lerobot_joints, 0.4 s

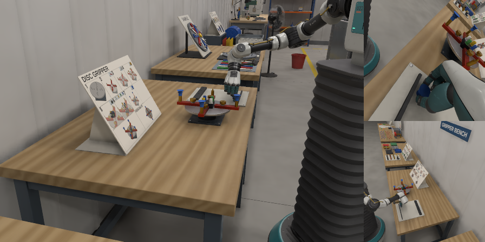R joints -9 61 91 96 -66 -73, 340 -448 844, 0 0 -100, 45 89 0, 6, tips 15 32 125, 16 60 126, 7 44 74, -10 41 66, -22 39 59. Torso joints 412. Base. Camera 1010 991 1327, -25 -90 -36, -97 26 1
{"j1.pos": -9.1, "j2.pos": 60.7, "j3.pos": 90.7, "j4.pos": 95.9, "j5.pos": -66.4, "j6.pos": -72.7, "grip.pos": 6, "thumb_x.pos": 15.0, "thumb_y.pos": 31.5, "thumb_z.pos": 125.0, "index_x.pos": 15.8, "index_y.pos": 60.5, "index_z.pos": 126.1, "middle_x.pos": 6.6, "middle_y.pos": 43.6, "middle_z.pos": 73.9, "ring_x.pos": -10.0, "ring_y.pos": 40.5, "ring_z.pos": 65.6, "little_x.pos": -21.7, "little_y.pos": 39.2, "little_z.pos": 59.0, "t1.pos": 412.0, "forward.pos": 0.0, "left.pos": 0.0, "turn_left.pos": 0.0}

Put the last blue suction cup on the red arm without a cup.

{"j1.pos": -9.9, "j2.pos": 62.3, "j3.pos": 91.7, "j4.pos": 97.2, "j5.pos": -65.6, "j6.pos": -72.1, "grip.pos": 0, "thumb_x.pos": 16.2, "thumb_y.pos": 43.2, "thumb_z.pos": 121.2, "index_x.pos": 17.2, "index_y.pos": 49.6, "index_z.pos": 122.6, "middle_x.pos": 6.6, "middle_y.pos": 43.6, "middle_z.pos": 70.9, "ring_x.pos": -10.0, "ring_y.pos": 40.5, "ring_z.pos": 62.6, "little_x.pos": -20.6, "little_y.pos": 39.2, "little_z.pos": 56.0, "t1.pos": 412.0, "forward.pos": 0.0, "left.pos": 0.0, "turn_left.pos": 0.0}
